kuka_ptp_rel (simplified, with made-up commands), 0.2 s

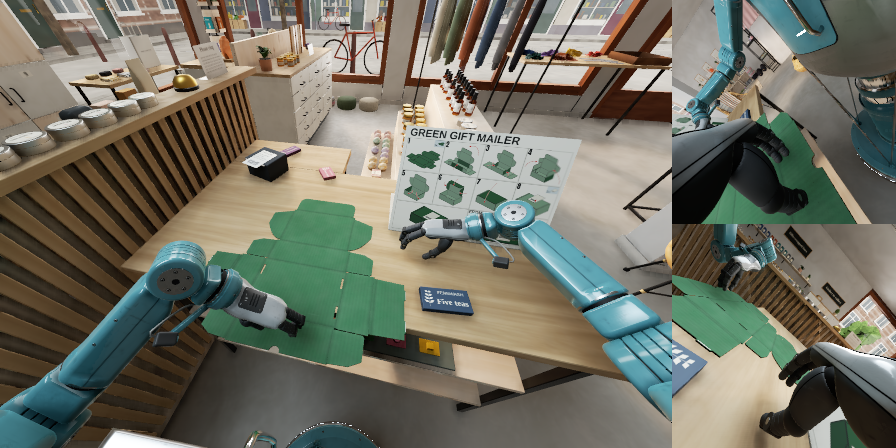R joints 58 34 -47 67 107 -66 -73, 568 -149 852, 6 36 -93, 16 92 36, 52, tips 16 14 125, 21 81 126, 4 81 125. L joints 12 37 -14 137 68 -90 -43, 319 157 855, 9 -2 -100, -1 100 -2, 52, tips 15 -13 124, 21 -80 125, 4 -80 125. Torso joints 270. Base. Head 8 45. Camera 163 11 1327, 70 10 -71, 14 -99 0

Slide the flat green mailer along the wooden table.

R: GRIP(49.3)
R: SET_thumb({thumb_x 41.0, thumb_y 37.9, thumb_z -15.3})
R: SET_index({index_x 2.6, index_y 35.9, index_z -10.6})
R: SET_middle({middle_x -0.5, middle_y 29.8, middle_z -0.9})
L: GRIP(51.4)
